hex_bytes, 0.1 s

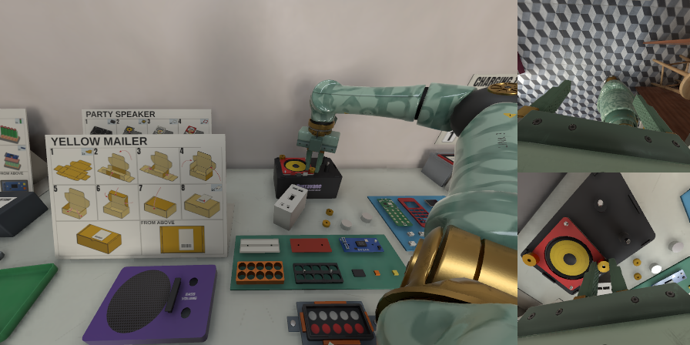R 173 326 515, 0 100 1, 90 1 -43, 20. L -424 304 -339, 0 100 1, 20 -1 98, 110. Base. Head -44 34. Camera 1261, 0 56 83, 100 0 0

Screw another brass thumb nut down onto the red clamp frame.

800800800800800800FFF800800800800800800000800800800800800
